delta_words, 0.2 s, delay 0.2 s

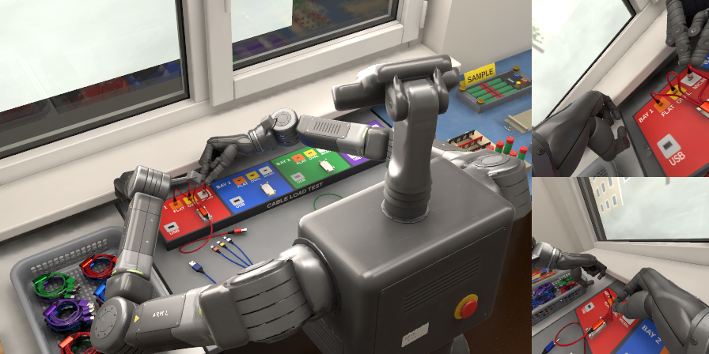R -136 1067 1195, -50 59 -64, -85 -19 48, 0, tips 15 37 126, 17 51 125, 6 44 68, -10 41 60, -22 41 55. L -279 1094 1126, -15 98 12, 38 16 -91, 5, tips 18 -32 106, 18 -62 108, 6 -44 74, -10 -40 66, -21 -39 60. Base. Camera 1160, 0 67 75, 100 0 0

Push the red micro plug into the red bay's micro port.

R up 1 near 1 open 1t501511497i501494498m500500499r500500500l500500500 L right 0 close 1t500500500i500500500m500500500r500500499l500500500 B500500500
